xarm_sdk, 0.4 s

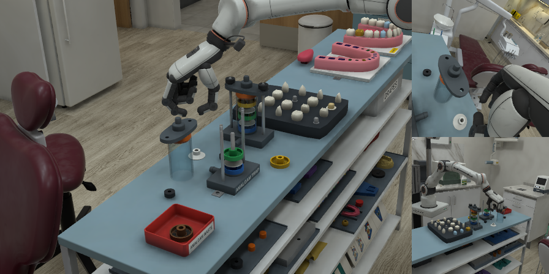R 814 -108 119, -3 6 -100, 97 23 -1, 11, tips 24 44 155, 25 90 157, 9 61 105, -14 57 94, -30 55 85. Base. Camera 558 1310 802, 14 -88 -46, -99 -13 -5
arm.set_servo_cartesian([813.9, -107.9, 118.6, -179.3, -3.8, 103.2])
arm.set_gripper_position(68)
arm.move_thumb(24.4, 43.6, 155.0)
arm.move_index(24.6, 90.2, 156.7)
arm.move_middle(8.5, 61.4, 104.8)
arm.move_ring(-14.4, 56.9, 93.9)
arm.move_little(-30.2, 55.5, 84.7)
base.move(0.0, 0.0, 0.0)

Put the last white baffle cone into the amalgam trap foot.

arm.set_servo_cartesian([815.3, -107.8, 36.6, -179.9, -3.3, 103.0])
arm.move_thumb(24.5, 43.6, 155.0)
arm.move_index(24.5, 89.5, 156.5)
arm.move_middle(8.3, 61.7, 105.4)
arm.move_ring(-14.5, 57.6, 93.3)
arm.move_little(-29.8, 55.5, 84.8)
